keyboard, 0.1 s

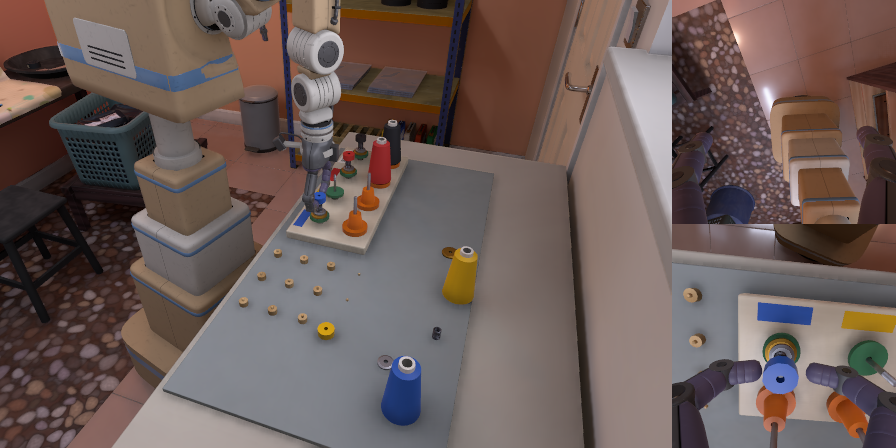R -35 543 798, 0 100 0, 29 0 96, 35, tips 0 -26 130, 0 25 130. L -287 423 1596, 0 100 0, 82 0 -57, 126, tips 0 75 146, 0 -74 147. Base. Camera 1480, 0 60 80, 100 0 0

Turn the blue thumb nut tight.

R> a1 q12
